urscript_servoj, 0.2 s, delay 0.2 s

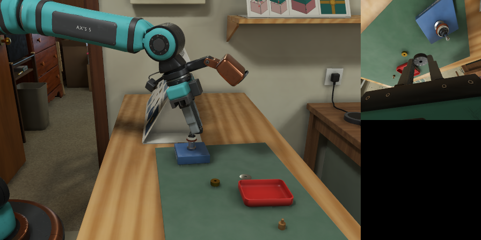R joints 5 7 92 1 60 -1, 804 -60 134, 35 -2 -94, 7 100 1, 30. Base. Camera 902 -863 450, -16 92 -35, 99 17 0
servoj([0.0851, 0.1177, 1.6067, 0.0174, 1.0517, -0.0204])
rq_move(186)
set_base([0.000, 0.000, 0.0000])

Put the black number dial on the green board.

servoj([0.1376, 0.1633, 1.6980, 0.0054, 0.9063, -0.0073])
rq_move(196)
set_base([0.000, 0.000, 0.0002])
